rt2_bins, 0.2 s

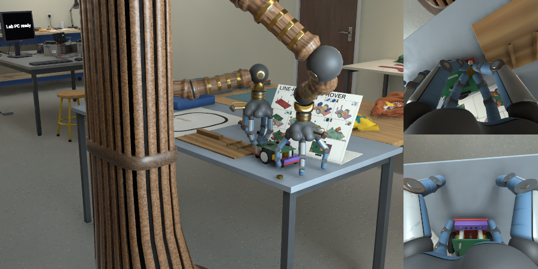R 499 -275 805, 0 0 -100, -66 75 0, 152, tips 0 -86 179, 86 0 179, 0 86 179, -86 0 179. L 475 -53 860, 0 0 -100, -29 96 0, 19, tips 0 19 178, 19 1 178, 0 -19 178, -19 0 178. Base. Camera -1030 -1512 1467, 61 74 -27, 77 -64 -1

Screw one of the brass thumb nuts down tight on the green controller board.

0 128 128 128 128 128 128 57 128 128 128 128 128 128 128 128 128 128 128 128 128 128 128 128 128 55 250 128 128 128 128 128 128 128 128 128 128 128 128 128 128 128
